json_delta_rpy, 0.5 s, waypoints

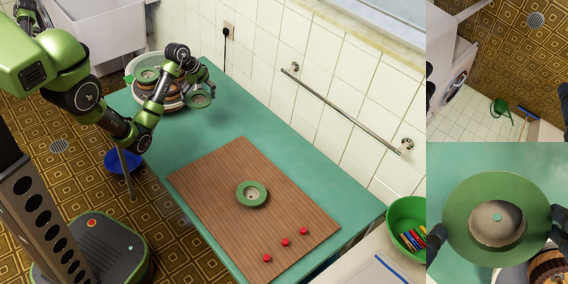R 586 -279 991, 0 -1 -100, -72 70 -1, 103, tips 0 -60 146, 12 60 147, -12 60 147. L 532 686 953, 33 34 -88, -94 6 -33, 126, tips 0 75 145, 12 -74 147, -12 -74 147. Base. Camera -372 -949 1981, 58 36 -73, 53 -85 0

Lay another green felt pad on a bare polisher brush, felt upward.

{"right": {"position": {"x": 28.8, "y": 162.1, "z": 21.4}, "rotation": {"roll": 0.5, "pitch": -0.1, "yaw": 16.2}, "grip": 0.70, "thumb": {"thumb_x": 0.0, "thumb_y": 17.3, "thumb_z": 1.7}, "index": {"index_x": 0.0, "index_y": -13.9, "index_z": 1.4}, "middle": {"middle_x": 0.0, "middle_y": -14.8, "middle_z": 1.1}}, "left": {"position": {"x": -0.2, "y": 0.0, "z": 0.1}, "rotation": {"roll": -0.1, "pitch": 0.0, "yaw": 0.0}}, "base": {"forward": 0.0, "left": 0.1, "turn_left": 0.0}}
